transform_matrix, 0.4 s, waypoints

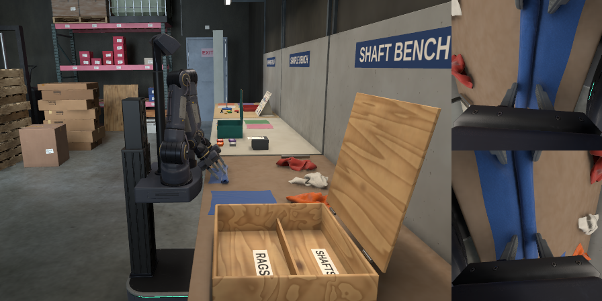R 277 -65 828, 61 -1 -79, 79 0 61, 37. L 279 78 828, 57 0 -82, -82 0 -57, 38. Base. Camera 295 -1817 1374, 1 97 -23, 100 -1 -1
right matrix: 0.004 0.791 0.612 0.277 1.000 0.001 -0.007 -0.065 -0.006 0.612 -0.791 0.828; gripper: 0.037
left matrix: 0.006 -0.821 0.571 0.279 -1.000 -0.004 0.004 0.078 -0.001 -0.571 -0.821 0.828; gripper: 0.038
base: 0.000 0.000 0.000

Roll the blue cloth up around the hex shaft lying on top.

right matrix: 0.003 0.884 0.468 0.278 1.000 0.001 -0.009 -0.066 -0.008 0.468 -0.884 0.828; gripper: 0.038
left matrix: 0.019 -0.906 0.422 0.280 -1.000 -0.017 0.010 0.078 -0.002 -0.422 -0.906 0.828
